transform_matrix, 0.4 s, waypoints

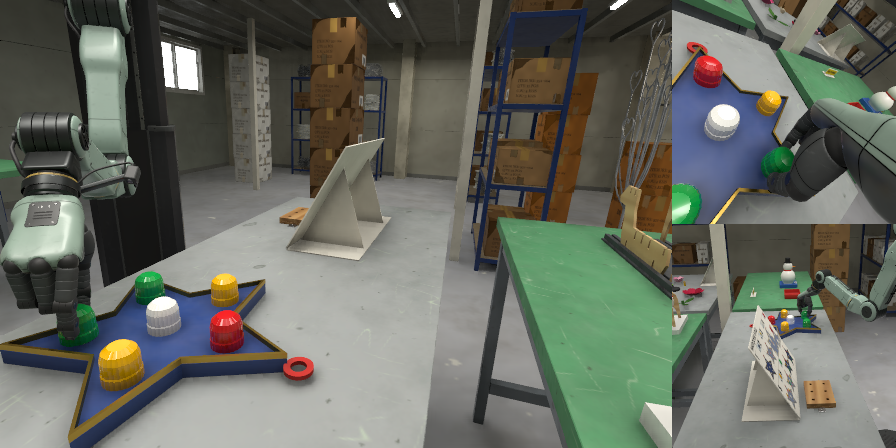R 670 21 59, 0 1 -100, 100 2 0, 23, tips 20 27 149, 20 85 150, 8 54 76, -13 51 67. Base. Camera 1209 192 330, -90 34 -28, 35 94 3
matrix: -0.016 1.000 -0.003 0.670 1.000 0.016 0.009 0.021 0.009 -0.003 -1.000 0.059; gripper: 0.023; thumb: 0.020 0.027 0.149; index: 0.020 0.085 0.150; middle: 0.008 0.054 0.076; ring: -0.013 0.051 0.067
base: 0.000 0.000 0.000

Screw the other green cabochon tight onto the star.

matrix: 0.511 0.860 0.004 0.669 0.860 -0.511 0.001 0.020 0.003 0.003 -1.000 0.059; gripper: 0.009; thumb: 0.021 0.038 0.147; index: 0.021 0.072 0.147; middle: 0.008 0.053 0.076; ring: -0.013 0.051 0.068
